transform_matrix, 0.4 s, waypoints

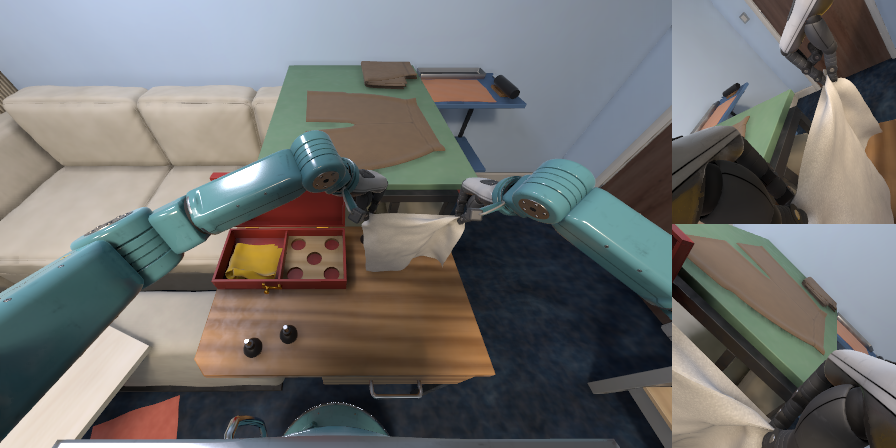R 524 -285 930, 8 0 -100, 100 0 8, 0, tips 15 39 124, 16 52 126, 6 45 63. L 522 -74 945, 6 -7 -100, -67 74 -9, 0, tips 16 -38 125, 17 -50 125, 6 -45 63. Base. Head 0 50. Camera 148 0 1351, 64 0 -77, 0 -100 0
right matrix: 0.002 0.997 0.081 0.524 1.000 -0.002 -0.001 -0.285 -0.001 0.081 -0.997 0.930; gripper: 0.000; thumb: 0.015 0.039 0.124; index: 0.016 0.052 0.126; middle: 0.006 0.045 0.063
left matrix: -0.743 -0.666 0.056 0.522 -0.669 0.741 -0.066 -0.074 0.003 -0.086 -0.996 0.945; gripper: 0.000; thumb: 0.016 -0.038 0.125; index: 0.017 -0.050 0.125; middle: 0.006 -0.045 0.063
base: 0.000 0.000 0.000
head: -0.001 0.871

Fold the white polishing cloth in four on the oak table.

right matrix: 0.002 0.996 0.084 0.467 1.000 -0.002 -0.001 -0.286 0.000 0.084 -0.996 0.871; thumb: 0.017 0.058 0.117; index: 0.021 0.031 0.116; middle: 0.006 0.044 0.063
left matrix: -0.744 -0.666 0.056 0.465 -0.668 0.741 -0.067 -0.075 0.003 -0.087 -0.996 0.886; thumb: 0.018 -0.060 0.116; index: 0.020 -0.030 0.116; middle: 0.006 -0.045 0.062
